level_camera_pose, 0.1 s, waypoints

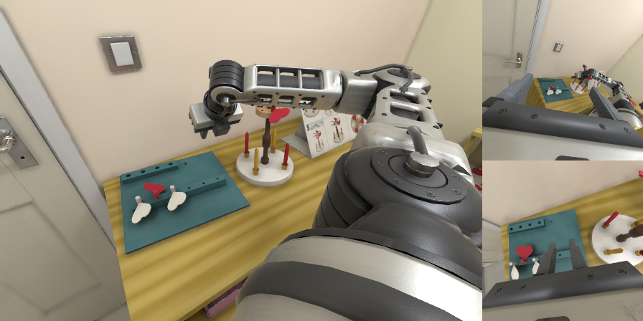R -84 278 501, -28 78 55, 89 0 46, 26. L -346 -14 -64, 9 17 98, 98 -20 -5, 110. Base. Head -58 37. Camera 485, 0 60 80, 100 0 0
R479569375472578555589500546026 L413496234509517598598480495110 B500500500 E500500

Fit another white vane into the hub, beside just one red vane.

R470576370478579558593500536026 E505499
